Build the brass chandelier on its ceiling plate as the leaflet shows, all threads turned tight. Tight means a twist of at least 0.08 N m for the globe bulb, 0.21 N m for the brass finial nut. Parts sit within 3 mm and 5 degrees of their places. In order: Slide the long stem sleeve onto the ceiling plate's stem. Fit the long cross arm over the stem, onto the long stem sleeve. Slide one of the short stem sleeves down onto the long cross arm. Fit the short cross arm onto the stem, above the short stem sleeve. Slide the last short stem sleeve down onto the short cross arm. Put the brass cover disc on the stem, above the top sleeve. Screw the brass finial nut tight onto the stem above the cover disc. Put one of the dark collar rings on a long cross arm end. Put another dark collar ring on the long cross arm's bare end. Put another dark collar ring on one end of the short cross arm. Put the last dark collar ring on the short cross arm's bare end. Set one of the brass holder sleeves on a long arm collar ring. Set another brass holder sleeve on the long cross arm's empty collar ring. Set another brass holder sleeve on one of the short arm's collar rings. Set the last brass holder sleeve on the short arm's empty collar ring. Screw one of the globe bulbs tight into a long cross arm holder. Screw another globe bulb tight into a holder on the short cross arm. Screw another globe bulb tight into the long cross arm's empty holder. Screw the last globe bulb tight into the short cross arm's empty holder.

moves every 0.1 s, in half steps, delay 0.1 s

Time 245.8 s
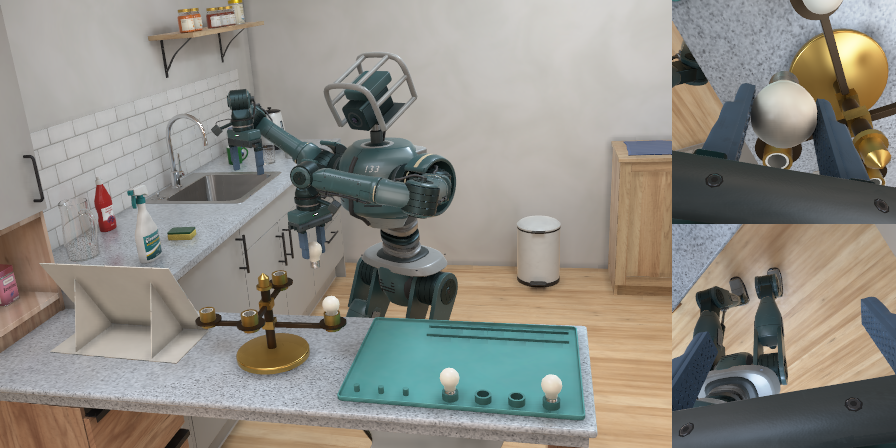C519 R421625763500600499430501571110e417595835 L464664680501600500424501435043e529621654

L396518578500512503500
L403528572500510500500
L426528555500508500500
L453522534
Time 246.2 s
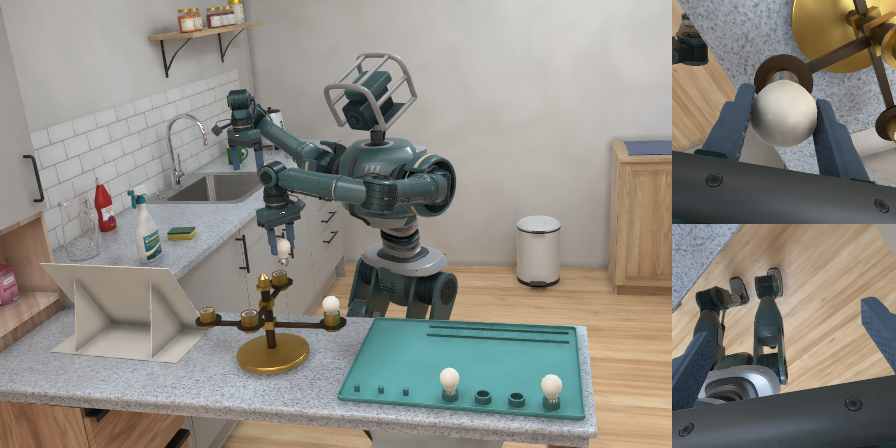C519 R421625764500600499430501571110e417595835 L443668696501600500419501441043e508622665

L476514515
L489506506
L496502501501502502500
hold
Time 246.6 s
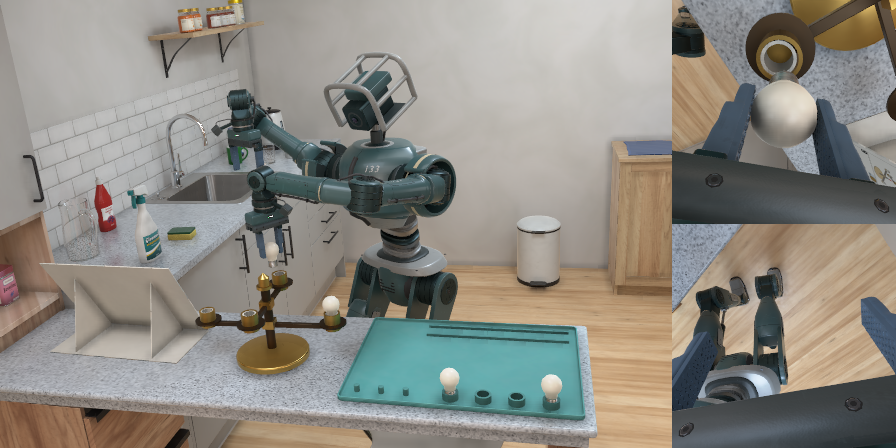C519 R421625763500600499430501571110e417595835 L438670699500600500418500442043e505623667

hold
hold
L518506493
L531514487
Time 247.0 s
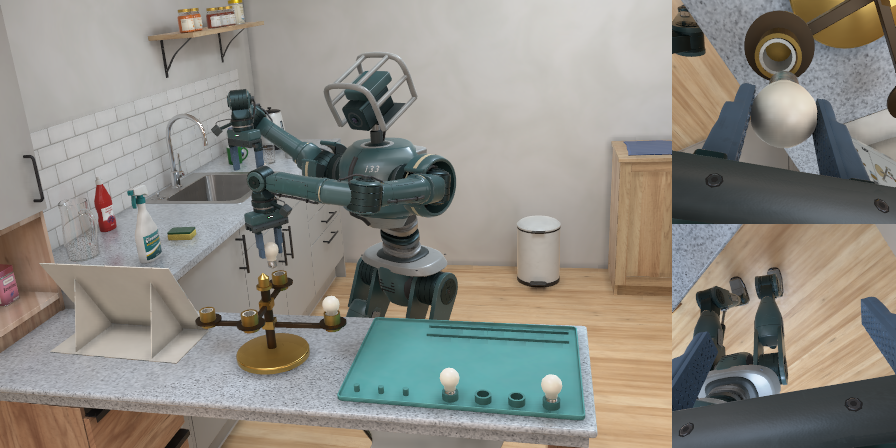C519 R421625763500600499430501571110e417595835 L438670699500600500418500443043e507624666

L524516488
L509514495
L500512500
L500510500
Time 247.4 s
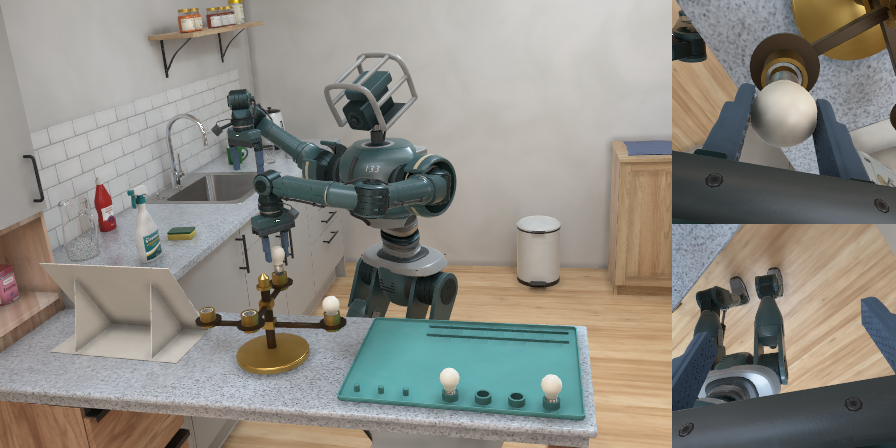C519 R421625763500600499430501571110e417595835 L443673697500600500418500443043e509625664

L500514500
L500520500
L500522500
L500520500
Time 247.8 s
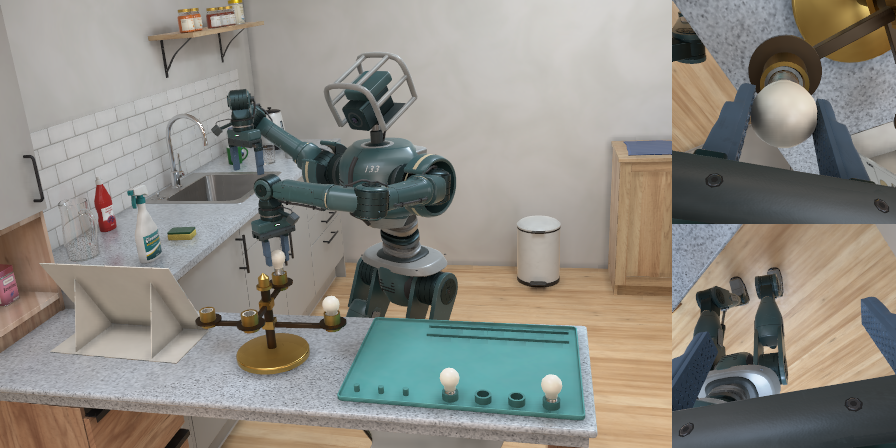C519 R421625763500600499430501571110e417595835 L443677697500600500418500443043e509627664

L500512500
L500504500
hold
hold
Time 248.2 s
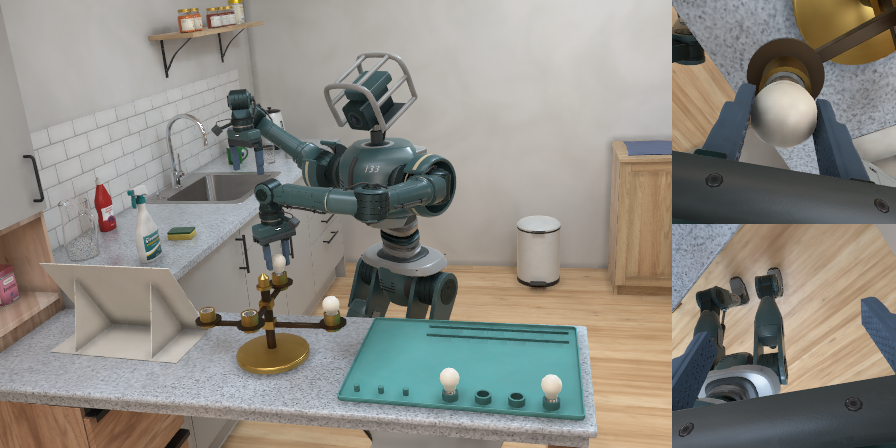C519 R421625764500600499430501571110e417595835 L443679698500600500418500443043e509628664

L499502498498546501500
L499502498498594501500
L499502498500618503500
L499502498500618503500
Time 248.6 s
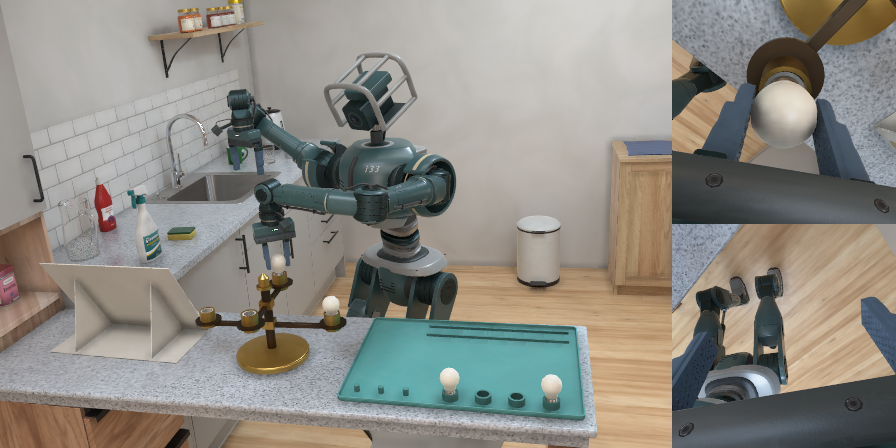C519 R421625764500600499430501571110e417595835 L443679698500600500400500494043e509629664

L499502498500618503500
L499502498500618503500
L499502498501620502500
L499502498503620503500
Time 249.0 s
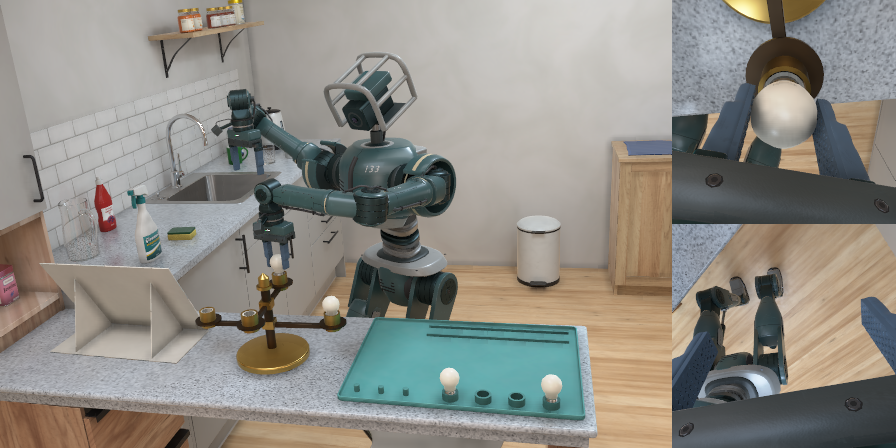C519 R421625764500600499430501571110e417595835 L443679698501600499430501571043e508630664

L499502498503618503500
L499502498503618503500
L500502500501620502500
L500502500501620502500
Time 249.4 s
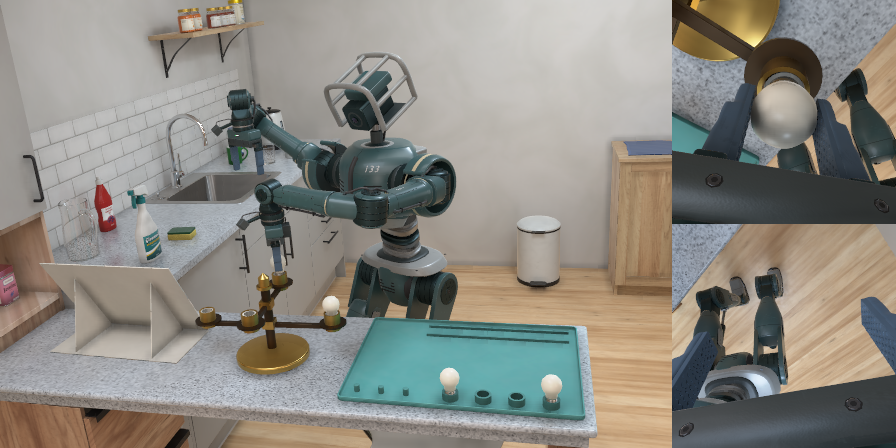C519 R421625764500600499430501571110e417595835 L442679698500600499509501600043e509631664

L500502500501618502500
L500502500501618502500
L500502500500620500500
L502502499500620500500
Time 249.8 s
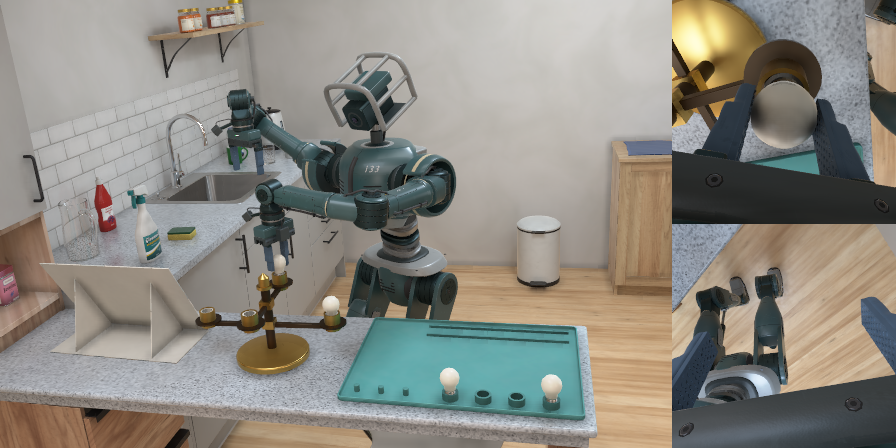C519 R421625764500600499430501571110e417595835 L442679698499600499582501558043e509632663

L500502497500618500500
L500502497500618500500
L500502497501618502500
L500502497501618502500
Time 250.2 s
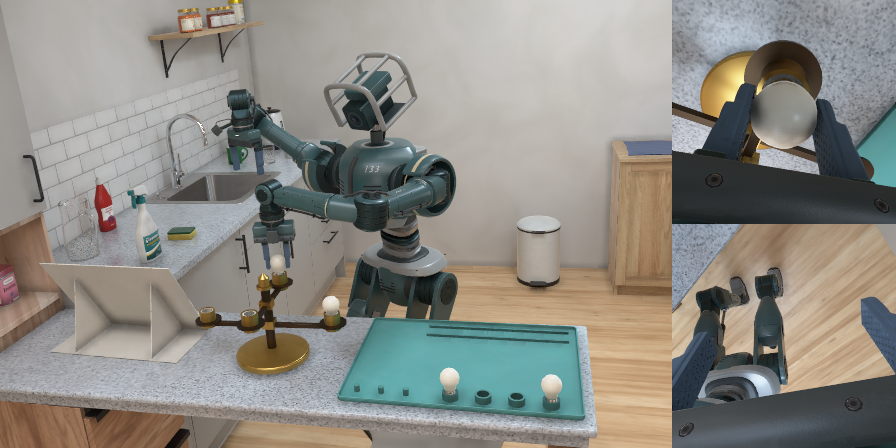C519 R421625764500600499430501571110e417595835 L443679698500600500597500476043e509633663

L500502497501620502500
L499502498500620503500
L499502498500618503500
L499502498501618502500
